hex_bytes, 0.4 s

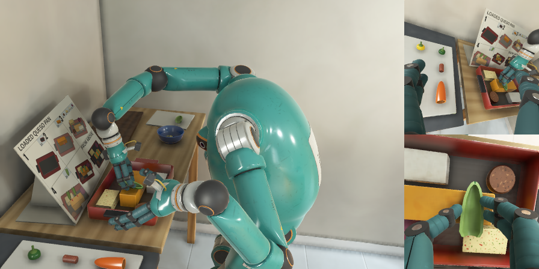R -212 745 1115, 33 94 -7, 1 -8 -100, 25, tips 0 -21 145, 12 20 146, -12 22 146. L -149 570 788, -79 37 48, 32 -41 85, 126, tips 0 75 145, 12 -74 147, -12 -74 147. Base. Camera 824, 2 45 89, 100 -3 0

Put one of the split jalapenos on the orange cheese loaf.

7F8800823800800800EAA800800800800800800800800800800800800800800800000800800800800800800800800800800800800
